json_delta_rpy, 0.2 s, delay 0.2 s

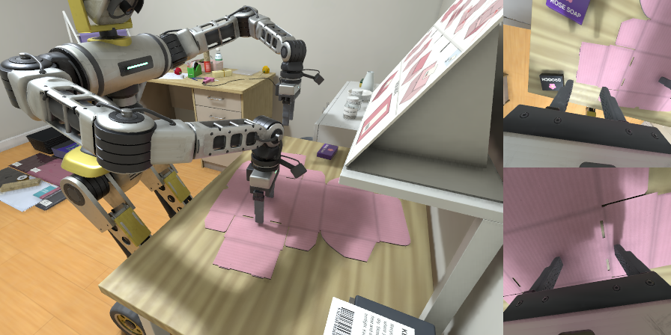R 485 -44 22, 0 0 -100, 9 -100 0, 96. L 451 266 144, -1 -4 -100, 4 -100 4, 50. Base. Camera 666 -561 473, -33 79 -52, 92 38 -1

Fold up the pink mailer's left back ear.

{"right": {"position": {"x": 0.1, "y": 0.0, "z": -6.5}}, "left": {"position": {"x": 27.9, "y": -19.7, "z": -28.0}, "rotation": {"roll": -0.5, "pitch": -0.2, "yaw": 0.2}}}
